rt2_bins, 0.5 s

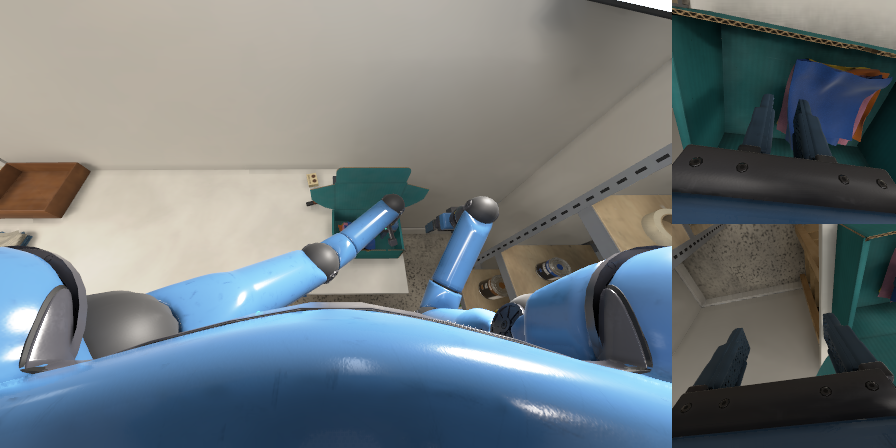R 441 -372 201, 24 1 -97, -1 100 0, 80. L 467 -169 92, 0 4 -100, 0 100 4, 24. Base. Head 0 63. Camera 94 0 916, 46 0 -89, 0 -100 0

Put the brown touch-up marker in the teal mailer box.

0 128 128 128 128 128 128 37 129 152 172 122 120 128 167 128 128 128 128 128
